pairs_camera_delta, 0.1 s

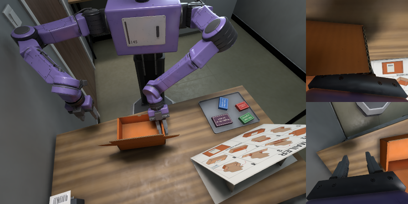R -290 66 709, 5 57 82, 99 -13 3, 50. L 51 141 765, 25 93 28, 97 -22 -12, 21. Base. Camera 1579, -5 -57 -82

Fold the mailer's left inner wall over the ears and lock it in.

R: position x=+0 y=+0 z=+0 | L: position x=+24 y=-2 z=+1 rotation rx=-0.3 ry=+0.9 rz=+0.6 grip=-3 | base forward=+0 left=+0 turn_left=+0.0
